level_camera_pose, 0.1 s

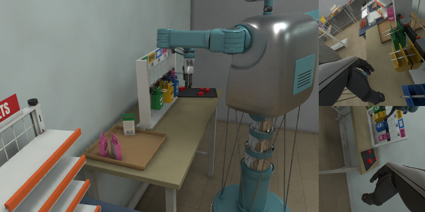R 618 551 1771, -6 85 52, -100 -4 -5, 24, tips 15 20 124, 15 74 126, 6 43 74. L 135 499 1453, -8 95 30, -12 -30 95, 67, tips 15 -6 125, 24 -88 126, 7 -88 126. Base. Camera 703, -1 40 91, 100 4 0
R654638693494585552400496495024t500500500i500500500m500500500 L534625613492595530488470595067t500500500i500500500m500500500 B500500500

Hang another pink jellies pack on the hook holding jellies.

Rt501500500 L532623608494593536473464589067
